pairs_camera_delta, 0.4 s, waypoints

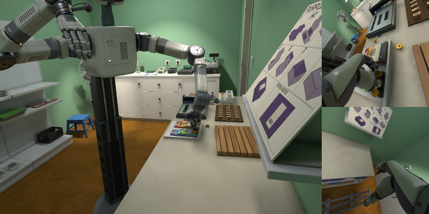R -281 -183 755, 5 95 29, 64 20 -74, 96, tips 15 -12 123, 21 106 124, 4 106 125, -13 107 122, -28 104 102. L 209 115 1294, 5 95 29, 31 27 -91, 32, tips 15 -24 124, 24 -70 125, 6 -71 126, -10 -40 66, -21 -39 59. Base. Camera 559, -5 -95 -29

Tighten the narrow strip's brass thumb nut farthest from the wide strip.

L: position x=-10 y=-4 z=-37 rotation rx=-1.5 ry=-31.0 rz=-9.6 grip=+1 thumb thumb_x=+0 thumb_y=+0 thumb_z=+0 index index_x=+0 index_y=+0 index_z=+0 middle middle_x=+0 middle_y=+0 middle_z=+0 ring ring_x=+0 ring_y=+0 ring_z=-1 little little_x=+0 little_y=+0 little_z=+0 | base forward=+0 left=+0 turn_left=+0.0
